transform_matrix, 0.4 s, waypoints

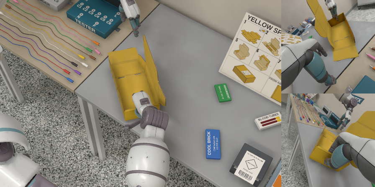R 628 -99 58, 7 20 -98, 30 93 21, 0, tips 22 44 153, 24 69 155, 9 56 79. L 801 301 100, -1 1 -100, -7 100 1, 61, tips 21 -2 153, 21 -113 155, 9 -54 93. Base. Camera 223 -826 1483, 27 47 -84, 87 -49 0
right matrix: -0.952 0.300 0.066 0.628 0.307 0.931 0.197 -0.099 -0.003 0.208 -0.978 0.058; gripper: 0.000; thumb: 0.022 0.044 0.153; index: 0.024 0.069 0.155; middle: 0.009 0.056 0.079
left matrix: -0.997 -0.070 -0.013 0.801 -0.070 0.998 0.010 0.301 0.013 0.011 -1.000 0.100; gripper: 0.061; thumb: 0.021 -0.002 0.153; index: 0.021 -0.113 0.155; middle: 0.009 -0.054 0.093
base: 0.000 0.000 0.000

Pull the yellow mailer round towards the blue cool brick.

right matrix: -0.949 0.310 0.064 0.628 0.317 0.928 0.194 -0.100 0.000 0.205 -0.979 0.058; gripper: 0.001; thumb: 0.023 0.058 0.149; index: 0.026 0.056 0.150
left matrix: -0.997 -0.071 -0.010 0.801 -0.072 0.997 0.013 0.301 0.009 0.013 -1.000 0.101; thumb: 0.021 -0.003 0.153; middle: 0.009 -0.054 0.094
base: 0.002 -0.063 0.071
